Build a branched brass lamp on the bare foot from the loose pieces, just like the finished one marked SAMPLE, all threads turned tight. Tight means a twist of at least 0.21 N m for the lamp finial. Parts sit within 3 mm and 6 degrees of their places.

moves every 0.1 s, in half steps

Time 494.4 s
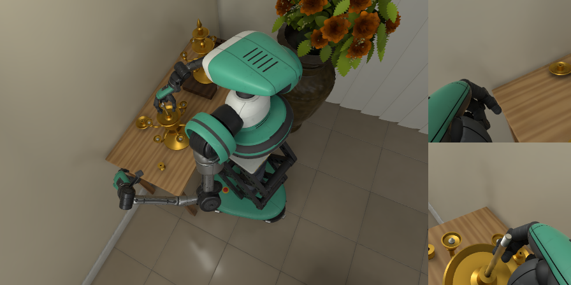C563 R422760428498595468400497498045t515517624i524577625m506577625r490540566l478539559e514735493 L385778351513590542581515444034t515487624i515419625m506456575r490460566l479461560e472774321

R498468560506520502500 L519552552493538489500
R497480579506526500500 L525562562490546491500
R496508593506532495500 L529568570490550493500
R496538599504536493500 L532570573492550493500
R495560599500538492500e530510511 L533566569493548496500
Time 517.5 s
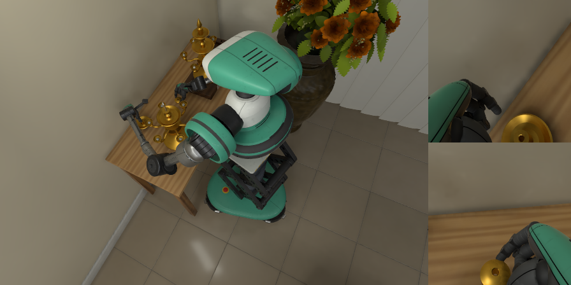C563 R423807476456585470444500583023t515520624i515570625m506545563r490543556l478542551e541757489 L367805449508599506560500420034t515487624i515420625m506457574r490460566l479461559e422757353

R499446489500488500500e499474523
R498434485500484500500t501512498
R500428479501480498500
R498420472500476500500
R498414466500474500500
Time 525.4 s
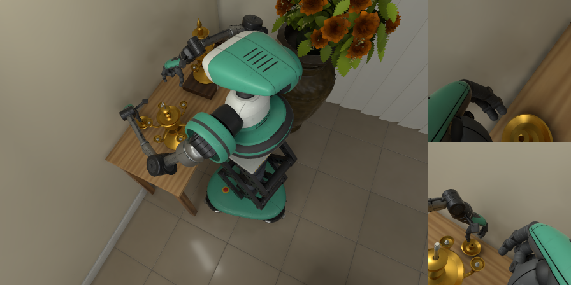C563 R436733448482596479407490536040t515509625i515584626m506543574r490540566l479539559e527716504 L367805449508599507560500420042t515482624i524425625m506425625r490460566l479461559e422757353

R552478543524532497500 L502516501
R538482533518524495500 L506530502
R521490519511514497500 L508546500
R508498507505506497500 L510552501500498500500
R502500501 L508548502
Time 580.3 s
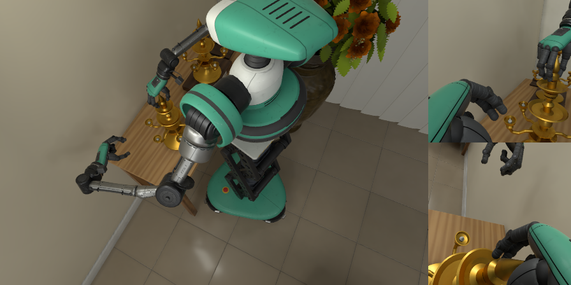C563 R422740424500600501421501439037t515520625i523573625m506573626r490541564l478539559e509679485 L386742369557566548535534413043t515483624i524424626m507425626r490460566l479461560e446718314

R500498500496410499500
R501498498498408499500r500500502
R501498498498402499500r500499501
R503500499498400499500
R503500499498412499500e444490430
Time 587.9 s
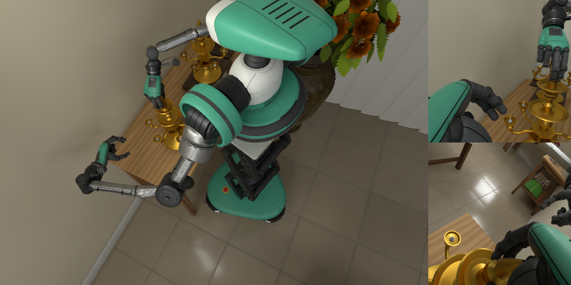C563 R422740424501600501473501404025t514527624i523568625m506567624r490541561l479540555e502684476 L386742370557566548535534413043t515483624i524424626m507425626r490460566l479461560e446718314

R501498498499596502500t502512497i499496499l500500498
R499498497499590502500m500496499r500501497l500501498
R499498497499588502500t503514497i499493499m500492499l500501498e523496522
R499498497500588500500l500501498
R498498499500594500500r499501498e503520497
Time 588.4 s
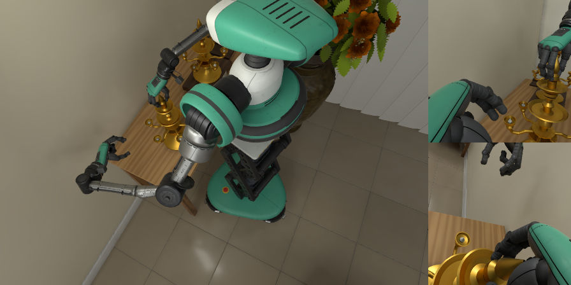C563 R422740424501600500412501452024t514527624i523567625m506566625r490541558l479541552e510680485 L386742369557566548535534413043t515483624i524424626m507425626r490460566l479461560e446718314

R498500499502600501500t503515496l500501499
R496500499501606503500
R496498499504610501500
R496498499502610501500e450520438
R498498499502610501500
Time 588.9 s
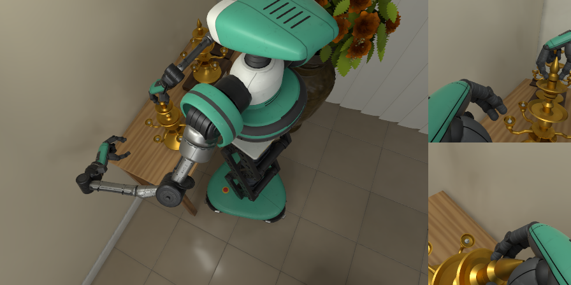C563 R422740424500600499408501539024t514527624i524566625m506566625r490542556l478542551e503686477 L386742370557567548535534413043t515483624i524424626m507425626r490460566l479461560e446718314

R498498499503598499500
R498498499503578499500
R497498501503550499500
hold
R497498501503506499500
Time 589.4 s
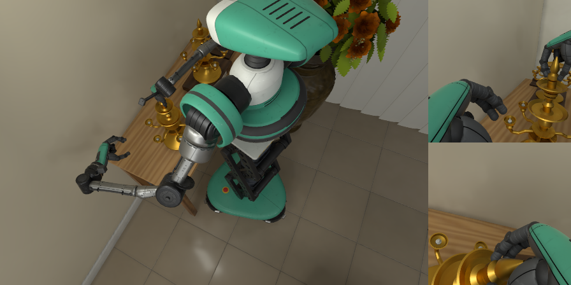C563 R422740424500600499443501582024t514527624i524566625m506566625r490542556l478542551e496690464 L386742369557566548535534413043t515483624i524424626m507425626r490460566l479461560e446718314

hold
Rt505516496i499494498r500501499
Rt504511497i499496499m500495498r500501500
R497498501500498500500t501503500i500499500m500499500
R497498501500496500500t500499500i500501500m500501500r500499500
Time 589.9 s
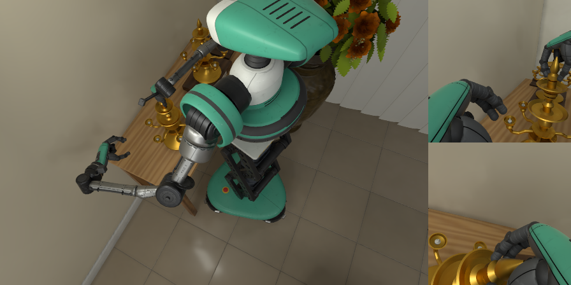C563 R422740424500600500443500582025t514526624i524566625m506566625r490543556l478542551e496690464 L386742369557566548535534413043t515483624i524424626m507425626r490460566l479461560e446718314

R497498501501494498500t500499500i500502500m500502500
R497498501501490498500t500499500i500502500m500502500e501490509
R500498500500474500500t500498500i500503500m500503500
R500500500500452500500t500496500i500503500m500504500
R499500502500424500500
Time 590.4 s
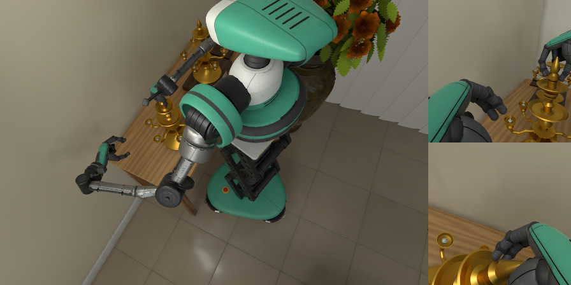C563 R421740424500600500429500570032t514523624i524570625m506570625r490542556l478542551e498688469 L386742369557566548535534413043t515483624i524424626m507425626r490460566l479461560e446718314

R501500503500404500500t501498500i500502500m500503500r500499502l500498502e544478568
R501500503500394500500m500502500r500499506l501497503
R502500501498392499500i500502501r500500505l501498506
R501500498498394499500r500500504l500500504e536474545
R501498498498396499500r500500502l500500503
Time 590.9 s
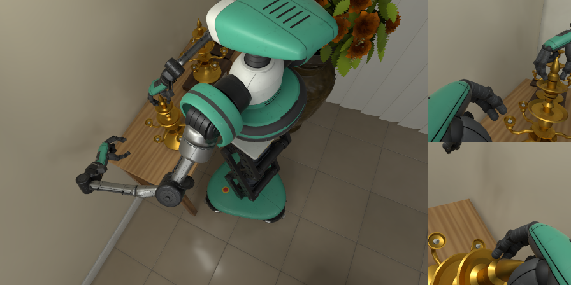C563 R422741424501600500400501499037t514521624i524573625m506573625r490541561l479539556e508682483 L386742370557566548535534413043t515483624i524424626m507425626r490460566l479461560e446718314

R500498500497402501500r500500502l500500502e507468517
R499498502497408501500r500500502
R499498502497412501500r500500502l501500502
R501498498498412499500r500500502
R502500501498408499500r500500502
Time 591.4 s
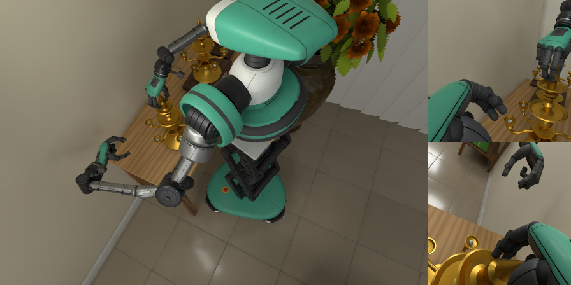C563 R422740424500600501432501427037t514521624i524573626m506573625r490541564l479539559e507681483 L386742369557566548535534413043t515483624i524424626m507425626r490460566l479461560e446718314

R501500498498400499500
R501500498498400499500
R501498496498414499500e444490430
R503498499498438499500
R502498501500466500500
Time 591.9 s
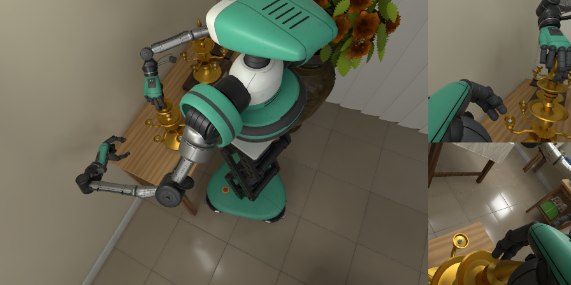C563 R422740424500600499507499400037t514521624i524573626m506573625r490541566l479539559e496683468 L386743369557566548535534413043t515483624i524424626m507425626r490460566l479461560e446718314

hold
hold
hold
R499500502t501501500i500498500
Rt501506500i500494500m500494500
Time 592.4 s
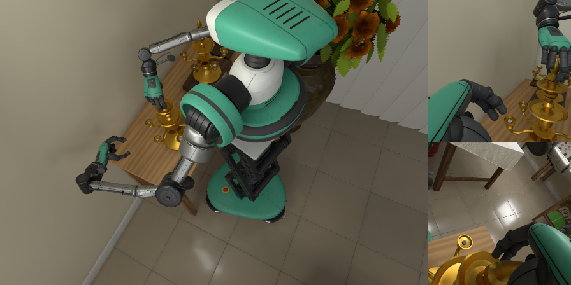C563 R422740424500600499513499401037t514521624i524573626m506573625r490541566l479539559e495682466 L386742370557566548535534413043t515483624i524424626m507425626r490460566l479461560e446718314

Rt501511500i500494500m500489500
Rt500510500i500493500
Rt500499500i500493500m500495500
Rt500505498i500497499m500498498
Rt501512496i499496498m500495497r500500498l500500498
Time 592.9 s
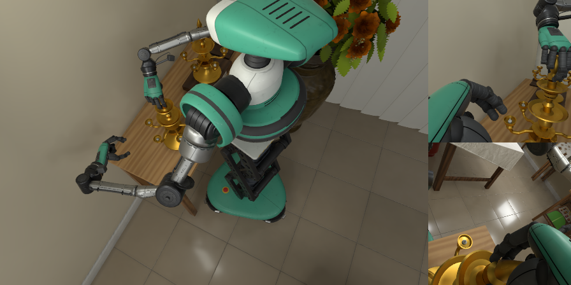C563 R422740424500600500513500401026t515524625i524564626m506566626r490541566l479539559e495682466 L386742369557566548535534413043t515483624i524424626m507425626r490460566l479461560e446718314

Rt502520495i499495498m500493497r500500497
Rt501514497i499496499m500494498l501500497
R501498498500514500500r500500497
R501498498502534501500r500500497l501501497
R498500499502562501500e542498559
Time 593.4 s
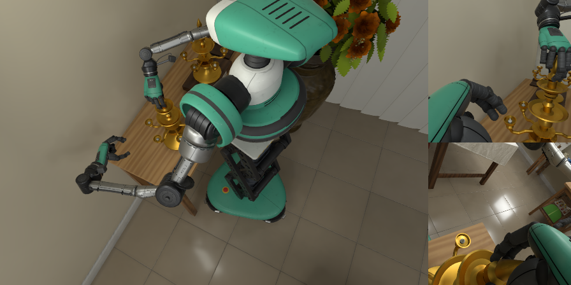C563 R422740424500600500502500400024t515526624i523565625m507566625r490541562l479539556e497683469 L386742369557566548535534413043t515483624i524424626m507425626r490460566l479461560e446718314

R498500499500588500500r500500497l500500498
R500500500500598500500l500500498
R500500500499596502500t501514497r500501497l500500498
R497500501500590500500t501515496i499494498m499492497l500501498e529452540
R498500499500588500500t502517496m499491497r500501498e520470525
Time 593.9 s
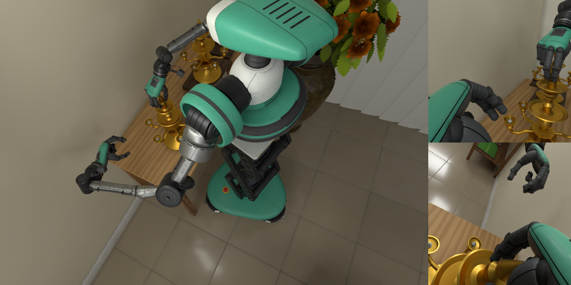C563 R422740424500600501432501427024t515526624i523565625m507566625r490541558l479540553e507677484 L386742370557566548535534413043t515483624i524424626m507425626r490460566l479461560e446718314

R498500499500586500500t502518495i499493498l500501499e516516509
R498500499500590500500r499501499l500501499e516558496
R497500501500600500500
R497500501502610501500
R497498501502612501500
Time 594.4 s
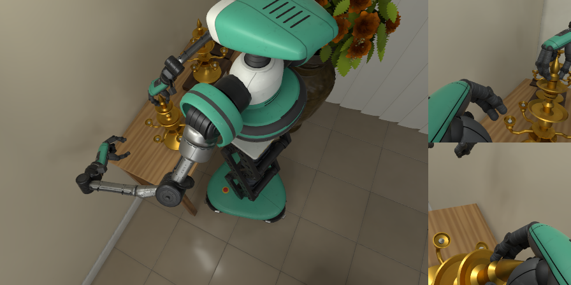C563 R422740424501600500401501490024t515526624i523564625m506566625r490542557l478541551e508685482 L386742370557566548535533413043t515483624i524424626m507425626r490460566l479461560e446717314

R497498501502612501500
R499498502502612501500e449524428
R499498502503602499500
R499498502503580499500e457502436
R501498503501552498500
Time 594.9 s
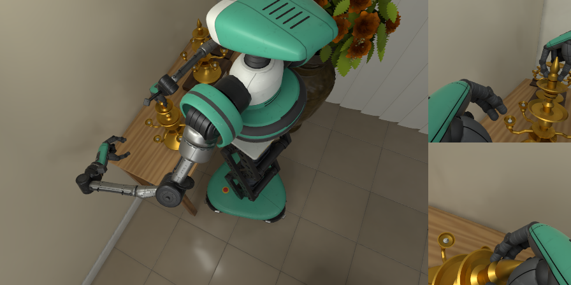C563 R421741424499600500435500576024t515526624i523564625m506566625r490542557l478541551e498690466 L386742369557566548535534413043t515483624i524424626m507425626r490460566l479461560e446718314

R502498501501526498500
hold
Rt501512497i500496499m500493497r500501499
hold
hold
hold
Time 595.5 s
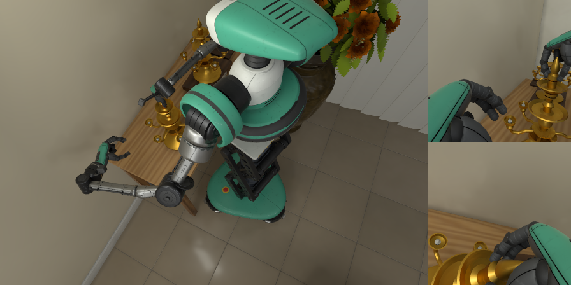C563 R422741424500600500444500583024t515526624i524564625m506566625r490543556l478541551e496690464 L386742369557566548535534413043t515483624i524424626m507425626r490460566l479461560e446718314

R502496501
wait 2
R502496501500498500500t500509498i499497499m500495498
R502496501500496500500t500503500i500499500m500498500
R502496501500494500500t500499500i500501500m500501500
R502496501500490500500t500499500i500501500m500501500
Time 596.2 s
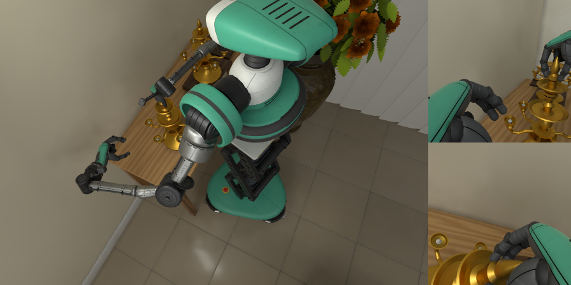C563 R422740424500600500441500581027t516525625i524566626m506567626r490543556l478541551e496690464 L386742369557566548535534413043t515483624i524424626m507425626r490460566l479461560e446718314

R502498501500476500500t500498500i500502500m500502500
R500500500500456500500t500498500i500502500m500502500e518486537
R500500500500428500500t500495500i500506500m500505500r500499501l500499501
R499500502500406500500t500496500r500499502l501498503
R502502501498394499500t500498500r500498506l501498506e550478570
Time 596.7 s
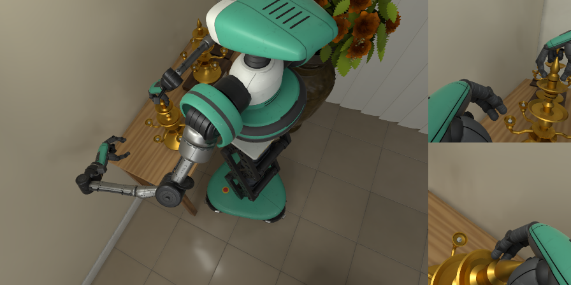C563 R422740424501600501407500538037t515520625i524572626m506572626r490542558l478540553e502687475 L386742369557566548535534413043t515483624i524424626m507425626r490460566l479461560e446718314

R502500501498392499500r500499504l500500504
R501498498498392499500l500500503
R501500498498394499500r500498503l500500502e525472533
R500500500497402501500e511466520
R499500502496410501500r500499503l500500502
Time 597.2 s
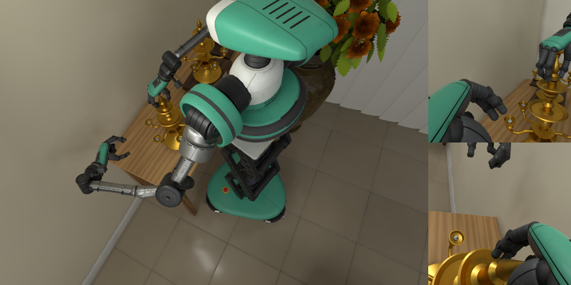C563 R422740424500600501412501452037t515520625i524573626m506573626r490539564l478539558e509680485 L386742369557566548535534413043t515483624i524424626m507425626r490460566l479461560e446718314

R500498500496412501500
R501498498496410499500r500501501l501500501
R501498498498408499500r500501501l501500501
R501500498498402499500r500501501
R503500499498400499500
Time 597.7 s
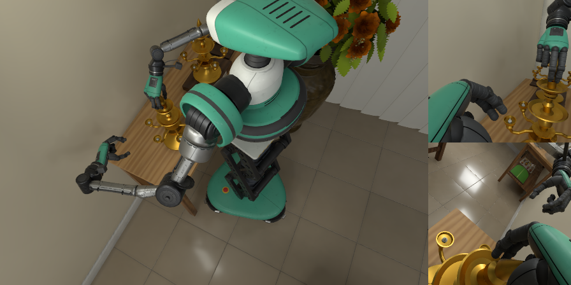C563 R422740424500600501465501406037t515520625i524573626m506573626r490540565l479540559e504684478 L386742370557566548535533413043t515483624i524424626m507425626r490460566l479461560e446717314

R503498499498414499500r500500501e442492432
R501498498498434499500
R500498500500464500500
R502500501500486500500
hold
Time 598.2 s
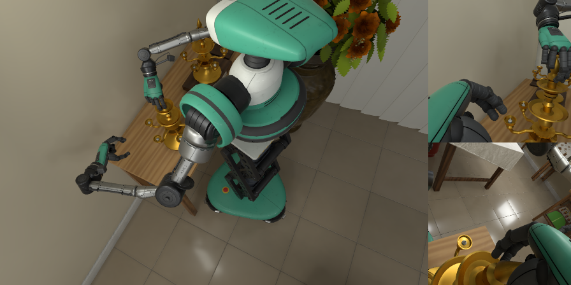C563 R422740424500600499513499401037t515520625i524573626m506573626r490540566l479540559e495683466 L386742369557566548535534413043t515483624i524424626m507425626r490460566l479461560e446718314

hold
hold
hold
hold
R498500499
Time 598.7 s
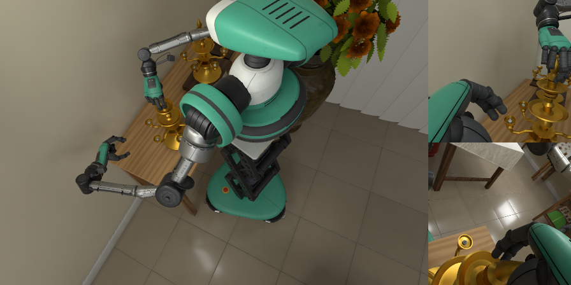C563 R422740424500600500513500401037t515520625i524573626m506573626r490540566l479540559e495683466 L386742369557566548535534413043t515483624i524424626m507425626r490460566l479461560e446718314

hold
R500500500
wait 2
Rt500507500i500494500m500494500
Rt500511500
Rt500506500i499494500m500494500
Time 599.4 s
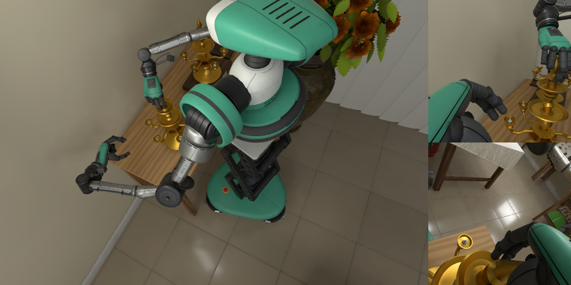C563 R422740424500600500512500401030t515524625i524569626m506569626r490540566l479540559e495683466 L386742369557566548535534413043t515483624i524424626m507425626r490460566l479461560e446718314

Rt500500499i499494500m500494500
Rt500506498i499498499m500498499
Rt500513497i500496499m500496498r500501498l500500498
Rt501517496i500496498m500496497r500500497
Rt501517496m500495498l501500497
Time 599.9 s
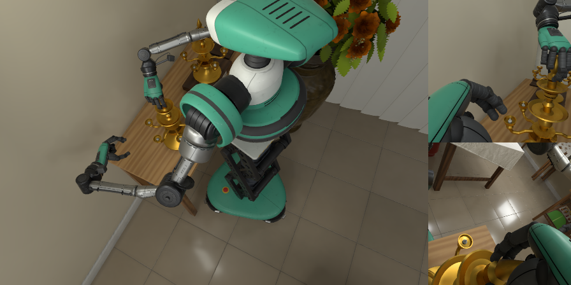C563 R422740424500600500512500401025t516525625i524565625m506566625r490540564l479540558e495683466 L386742369557566548535534413043t515483624i524424626m507425626r490460566l479461560e446718314

R501500498500512500500t501517496i499494499m500494498r500500497
R501498496500532500500t501518495i499493498m500493497r500500497l501501498
R499498497502558501500t501519495m499492497l500500498e537500555
R499500497502586501500r500500497l500500498
R498500499500598500500l500500498e555482572
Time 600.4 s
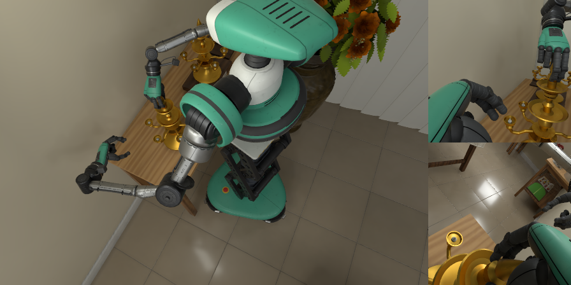C563 R422740424501600501485501401024t515526624i524564625m506566625r490540561l479540555e501683476 L386742370557566548535534413043t515483624i524424626m507425626r490460566l479461560e446718314

R498500499499596502500
R498500499499590502500r500501497l500501498
R498500499499588502500e523474528
R498500499498586499500e517514512
R498500499500590500500r500501499l500501499e514554496
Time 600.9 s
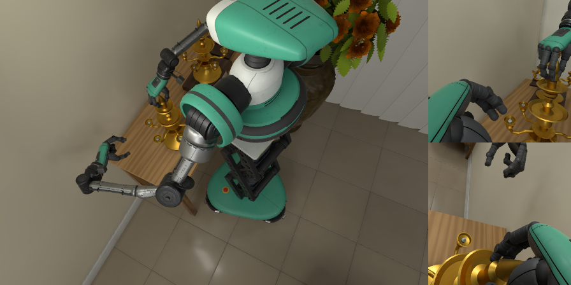C563 R422740424500600500414501448024t515526624i524565625m506566625r490541557l478541552e509678485 L386742369557566548535534413043t515483624i524424626m507425626r490460566l479461560e446718314

R497500501500600500500
R496498501502610501500
R495498503502612501500t503518495r499501499l500500499
R497498503502612501500
R497498503502612501500
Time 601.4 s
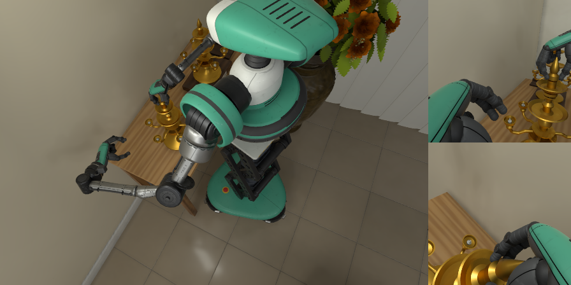C563 R422741424500600499406500535024t515526624i524565625m506566625r490542556l478542551e505689477 L386742369557566548535534413043t515483624i524424626m507425626r490460566l479461560e446718314

R499498502503604499500e450512426
R499498502503584499500
R501498503503556499500e470496455
R501498503501528498500
hold
